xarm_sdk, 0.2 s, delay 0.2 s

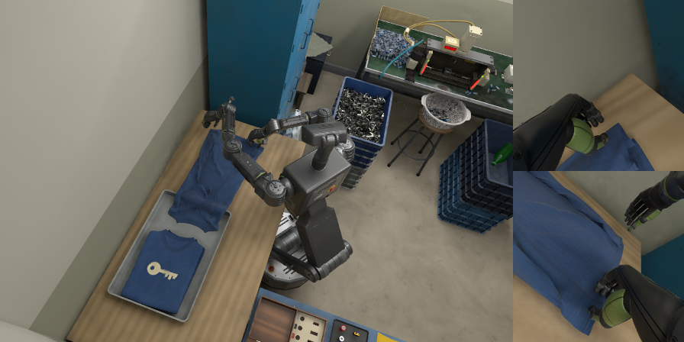R 475 -16 821, -8 -5 -100, 82 56 -9, 26, tips 15 27 124, 21 67 126, 4 67 125, -13 68 122, -28 70 109. L 708 138 877, 0 0 -100, -82 -57 0, 20, tips 15 -30 125, 21 -64 126, 4 -64 126, -13 -65 121, -28 -67 109. Base. Camera -442 823 2490, 39 -37 -84, -58 -81 9
right.set_servo_cartesian([475.1, -15.6, 821.3, -174.6, -0.2, 124.5])
right.set_gripper_position(227)
right.move_thumb(15.1, 26.7, 124.3)
right.move_index(20.7, 67.3, 125.7)
right.move_middle(3.8, 67.3, 125.5)
right.move_ring(-12.7, 68.0, 121.7)
right.move_little(-27.5, 70.1, 108.9)
left.set_servo_cartesian([707.7, 138.3, 876.7, -179.9, 0.0, -55.1])
left.set_gripper_position(173)
left.move_thumb(14.9, -29.8, 124.5)
left.move_index(20.7, -64.5, 125.5)
left.move_middle(4.1, -64.2, 125.6)
left.move_ring(-12.6, -64.8, 121.5)
left.move_little(-27.8, -67.1, 109.2)
base.move(0.0, 0.0, 0.0)

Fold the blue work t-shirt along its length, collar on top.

right.set_servo_cartesian([475.3, -15.1, 818.2, -174.6, -0.3, 124.5])
right.set_gripper_position(213)
right.move_thumb(15.0, 27.6, 124.3)
right.move_index(20.7, 65.0, 125.7)
right.move_middle(3.8, 66.1, 125.4)
right.move_ring(-12.7, 63.0, 121.7)
right.move_little(-27.5, 65.1, 108.9)
left.set_servo_cartesian([707.7, 138.1, 876.6, -179.9, 0.0, -55.1])
left.set_gripper_position(175)
left.move_thumb(14.9, -29.5, 124.6)
left.move_index(20.7, -64.7, 125.6)
left.move_middle(4.0, -63.8, 124.9)
left.move_little(-27.7, -66.9, 109.2)
